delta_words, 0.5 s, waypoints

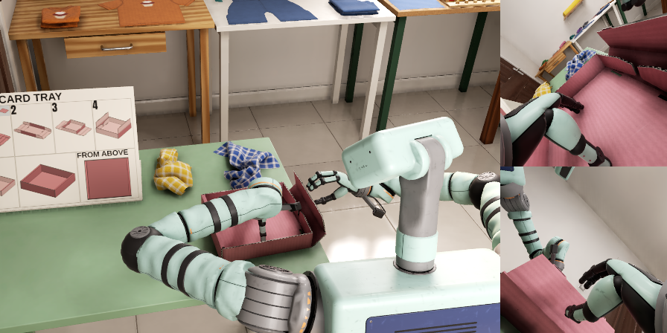R 188 888 1161, -89 38 -25, -37 -92 -11, 41, tips 12 12 105, 18 66 106, 3 66 105. L 42 958 1114, 6 100 5, 35 2 -94, 81, tips 13 11 103, 18 -88 105, 4 -90 105. Base. Camera 972, 2 57 82, 100 -3 0

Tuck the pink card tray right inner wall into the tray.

R right 10 down 18 away 7 tipright 3 open 1t500500500i500500500m500500500 L right 1 down 11 near 1 tipnear 2 tipright 1 close 9t500500500i500499499m499511503 B500500500
